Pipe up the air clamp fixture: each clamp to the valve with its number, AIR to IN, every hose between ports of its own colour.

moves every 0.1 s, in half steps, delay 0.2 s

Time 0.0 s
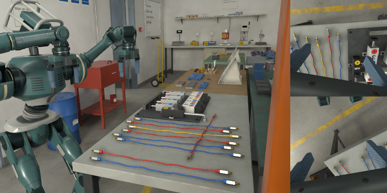C514 R409551515499600500562500579110e352507467 L476551568500600500562500578110e452500639

hold
B504499497
B514496490
B528491481
B542487472
B552484465
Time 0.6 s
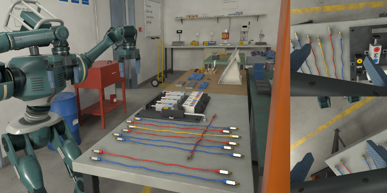C514 R410551512500600500563500577110e352507465 L477551563501600500563500577110e454500636

B557482461
B558481460
B555482462
B549484466
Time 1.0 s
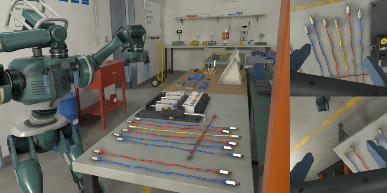C514 R415551486499600500571500570110e353507447 L488551530500600500571500570110e471500607

B540488472
B528492481
B513496491
hold
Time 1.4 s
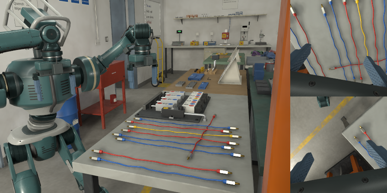C514 R418551462499600501578500563110e352507429 L494551499500600501578499563110e485500575

hold
hold
hold
hold
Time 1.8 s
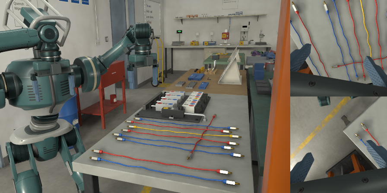C514 R417551461500600500578500563110e351507426 L494551497501600500578500563110e487500571

hold
hold
L503500500
L507500500497500498500
L516502499494500495500
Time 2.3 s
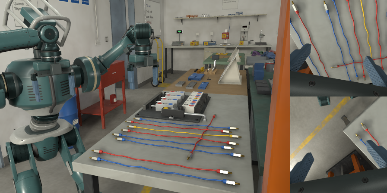C514 R417551460499600500578500563110e351507426 L494551496500600500578500562110e487500571

L526504499490500493500
L536504500489500489500
L544502498484500485500e498504526
L553502500481500483500e497506533
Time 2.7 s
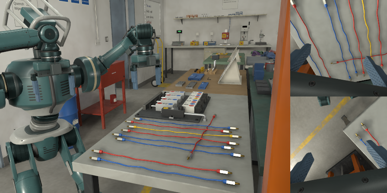C514 R417551460499600500578500563110e351507426 L498551496505600495578500563110e488501573

L560502501479502479500e499512537
L568500499477504475500e501520541
L573498500473506472500e500524546
L576494503472508468500e500528550
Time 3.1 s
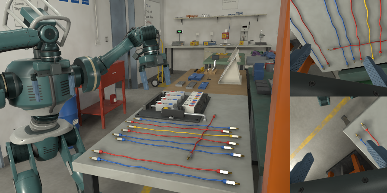C514 R417551460500600500578500563110e351506426 L510552496518596480579498562110e488503579

L577492501471510465500e501534551
L574488499471514463500e501540551
L565486497469518459500e501546548
L554482491468522456500e500552550
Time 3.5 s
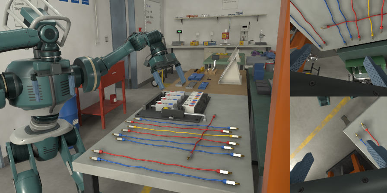C514 R417551460500600500578500563110e351507426 L526550496537583459582492557110e488509589

L541478486467524454500e500560546
L526470479467528454500e501564541
L509462472464530455500e502564534
L494450468461530455500e501558526
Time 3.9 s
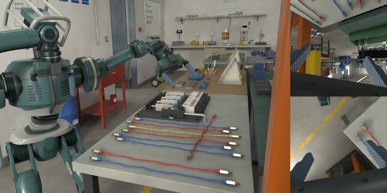C514 R417551460499600500578500563110e351507426 L536546493550556434586478546110e488520600

L479440469459532458500e500556520
L471432473456532462500e501552516
L467430480455532463500e503554510
L472438491458532460500e504558505
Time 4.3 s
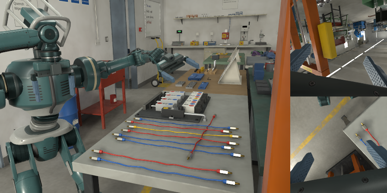C514 R417551460499600500578500563110e351507426 L534535486544518412586462535110e488533606

L489460501462524451500e508572499
L508490503468514443500
L512524491478506440500e515584471
L501536473482504438500e518578456
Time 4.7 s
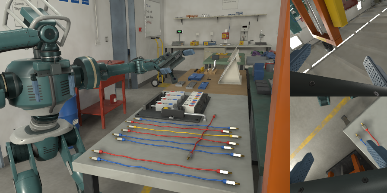C514 R417551460500600500578500563110e351506426 L529524485524479405577445532110e489545607

L481544455483504437500e521570443
L459544441483506434500e521564433
L439544428483508434500e521554423
L416542418482510431500e520542415
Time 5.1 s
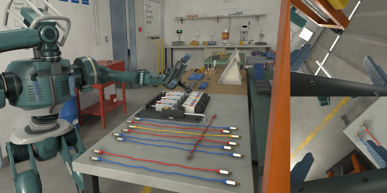C514 R417551460499600500578500563110e351507426 L528531479505457410547421540110e493562598

L394540414479514429500e519528409
L378538416477518427500e519514403
L367536424475522428500e515502401
L360536433470524427500e512490399
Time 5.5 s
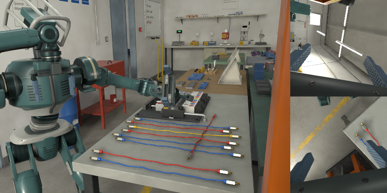C514 R417551460499600500578500563110e351506426 L508539462473448419507415552110e497571580

L359540445469528429500e508480400
L360542459469530429500e504470405
L368546472467532432500e499464409
L378550485465536433500e494458415
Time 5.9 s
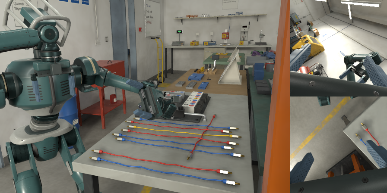C514 R417551460499600500578500563110e351507426 L479548449433457439478434572110e500570558

L395552495466538436500e491450420
L414552504468540440500e487444422
L432552513470540444500e484442435
L450550520472540448500e482442438
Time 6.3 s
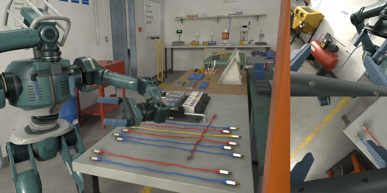C514 R417551460499600500578500563110e351507426 L455559447406484469475468592110e498561540

L469544521476540452500e479442446
L483538522478538456500e478448450
L493532522482536461500e476446459
L503528522485534463500e476450462
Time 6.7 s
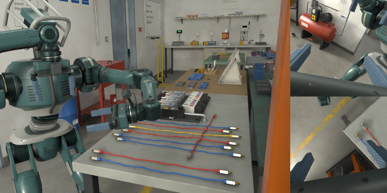C514 R417551460499600500578500563110e351507426 L446569451401517498497493600110e494549527

L511520519490532467500e475456471
L515512517491528473500e478464473
L516508515493524477500e480468480
L517504513496520479500e484472485
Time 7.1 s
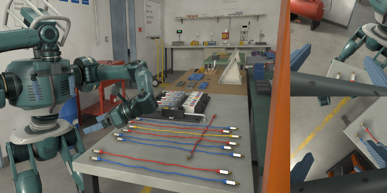C514 R417551460499600500578500563110e351506426 L447574455411541519521501598110e489539519

L514502511498516483500e485476486
L512500507499512489500e487482490
L509500504499508492500e492488494
Le495492496
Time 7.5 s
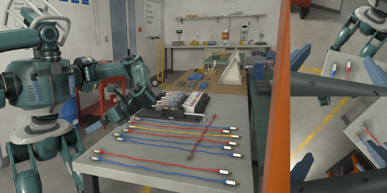C514 R417551460499600500578500563110e351506426 L451575458421554529534500594110e486532515

hold
hold
hold
R503504500502508497460 L500502500500500500460
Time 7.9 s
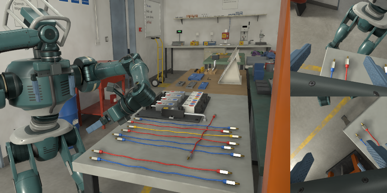C514 R417551460499600500578500563110e351507426 L451575458423556530537500593110e484531514

R507510498508516493460 L502508501500500500460
R513518493513530490460 L500518500500500500460
R519524489519544485460 L500524500500500500460
R521528489523554483460 L499534502500502500460
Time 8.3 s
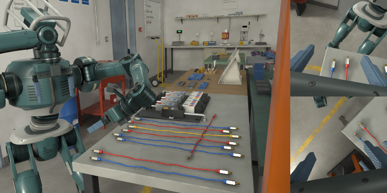C514 R418553460503600504583496556095e350507425 L452576458423556530537500593093e485531514

R523528487525556481460 L499542502500500500460
R524528485525556481460e459524484 L500548500500500500460
R524528485525556481465e457520487 L502552501498500499467
R525528484525556481500 L500550500
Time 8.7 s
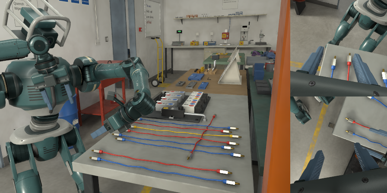C514 R423558457520597516596478518059e344513421 L451584458423556531537500593056e485535514

R525528484523556480500 L500546500500500500500
R523528483523558480500 L500538500
R525528481525558481500 L500528500
R525528481526556479500 L500518500
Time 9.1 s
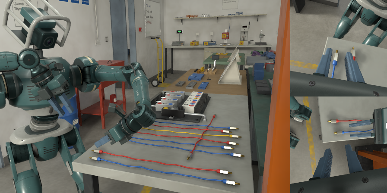C514 R428565454541589520590465473028e336518418 L452594458423556531537500593028e485540513

R523528480526556479500e476510499 L500512500
R521528479525558481500e483504499
R521526479525558481500 L500502500
R521526479525558481500
